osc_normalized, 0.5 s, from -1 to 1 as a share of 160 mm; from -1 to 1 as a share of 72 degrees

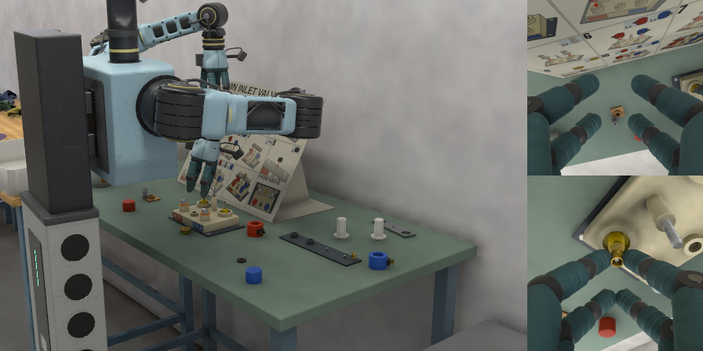R 266 120 846, -18 16 -97, -64 -77 0, 7, tips 18 -10 132, 19 13 132, -19 8 131, -19 -7 131. L 402 284 1033, 0 0 -100, -17 -99 0, 24, tips 19 20 131, 19 -20 131, -19 -19 131, -19 19 131. Base. Camera -462 -1439 1354, 49 83 -27, 86 -51 -1

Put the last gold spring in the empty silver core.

[-0.001, 0.000, 0.158, 0.000, 0.000, 0.000, 0.67, 0.000, -0.041, -0.006, 0.000, 0.017, -0.006, 0.000, 0.045, 0.001, 0.000, -0.052, 0.001, 0.000, 0.000, 0.000, 0.000, 0.000, 0.000, 0.57, 0.000, 0.000, 0.000, 0.000, 0.000, 0.000, 0.000, 0.000, 0.000, 0.000, 0.000, 0.000, 0.000, 0.000, 0.000]
